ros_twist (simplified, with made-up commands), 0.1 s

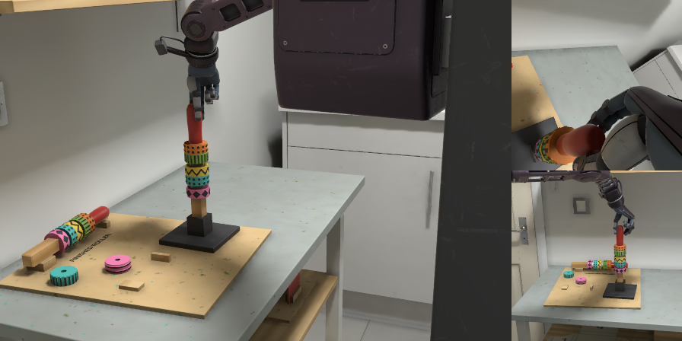R 573 -424 277, -12 16 -98, 58 -79 -20, 28, tips 13 13 105, 20 55 105, 6 54 105, -8 33 55, -18 32 49. Base. Camera -188 607 541, 50 -82 -29, -86 -51 -2

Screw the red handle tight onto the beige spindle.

twist: {linear: {x: -0.003, y: -0.002, z: 0.001}, angular: {x: 0.00, y: 0.00, z: 0.00}}
gripper: {position: 0.027}
thumb: {thumb_x: -0.003, thumb_y: -0.047, thumb_z: -0.002}
index: {index_x: -0.001, index_y: 0.079, index_z: 0.000}
middle: {middle_x: 0.000, middle_y: 0.068, middle_z: -0.001}
ring: {ring_x: 0.000, ring_y: 0.000, ring_z: 0.000}
little: {little_x: 0.000, little_y: 0.000, little_z: 0.000}
cmd_vel: {linear: {x: 0.000, y: 0.000}, angular: {z: 0.00}}
